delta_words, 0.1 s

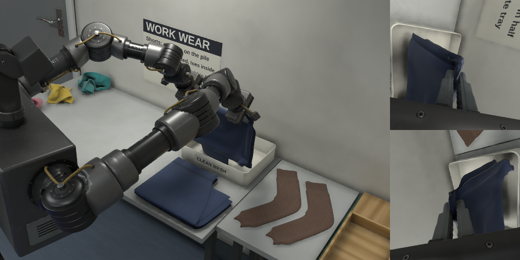R 229 824 1388, 39 74 54, -44 67 -60, 8. L 57 823 1512, 39 75 53, 44 -66 60, 7. Base. Camera 1847, 3 54 84, 100 -5 0

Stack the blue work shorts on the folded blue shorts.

R left 1 down 35 near 2 tipnear 1 tipleft 1 close 3 L left 1 down 34 near 2 tipnear 1 tipleft 1 close 2 B500500500
